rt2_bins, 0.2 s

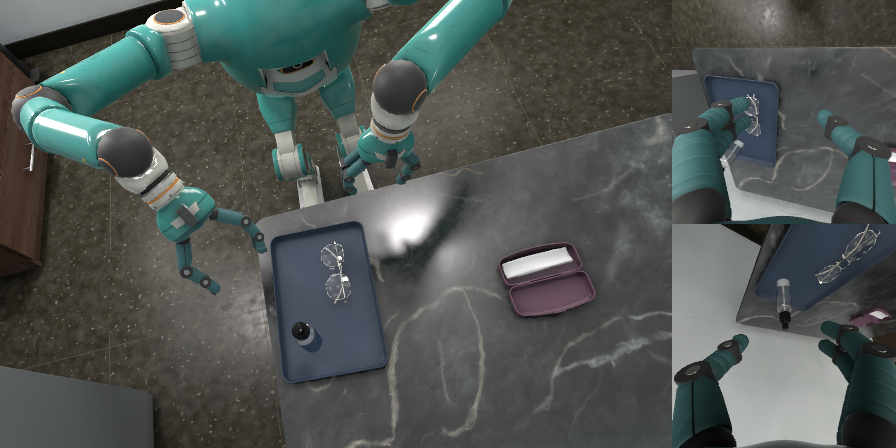R 675 -157 211, 57 37 -73, -53 85 1, 80, tips 0 -49 145, 12 48 147, -12 48 147. L 563 105 162, 0 -20 -98, 5 98 -20, 75, tips 0 46 146, 12 -45 147, -12 -45 146. Camera 980 51 893, -43 -4 -90, 21 97 -15

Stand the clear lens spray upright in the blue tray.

1 128 128 128 128 128 128 93 128 128 128 128 128 128 128 128 128 128 128 128 128 128 128 103 128 128 128 128 128 128 128 128 128
